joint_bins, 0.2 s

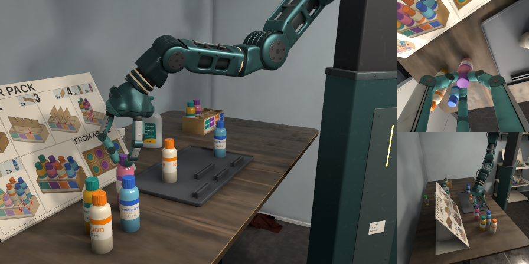R joints -105 39 59 -19 -53 -145, -54 592 119, -10 15 -98, -23 -97 -12, 19, tips 0 -17 152, 17 10 152, -15 9 152. Torso joints 699. Base. Camera -836 678 398, 92 -29 -27, -30 -95 1

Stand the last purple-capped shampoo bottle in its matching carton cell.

138 109 172 131 104 122 7 128 128 128 128 128 128 128 128 128 128 128 128 128
